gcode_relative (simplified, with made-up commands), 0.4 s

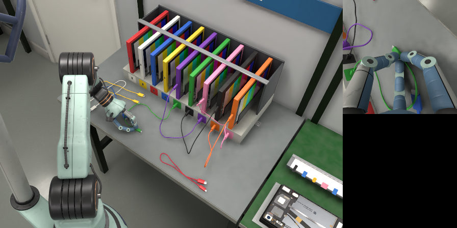R 403 203 16, 14 -71 -69, -12 68 -73, 5, tips 0 -11 147, 9 4 146, -9 5 146. Base. Camera -176 -458 1205, 48 38 -79, 61 -79 -1

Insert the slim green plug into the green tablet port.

G91 G1 X-0.1 Y0.5 Z0.5 A0.0 B0.0 C0.0 S7.2
M100 (index) 0.9 2.6 0.6
M100 (middle) -0.3 1.5 0.5
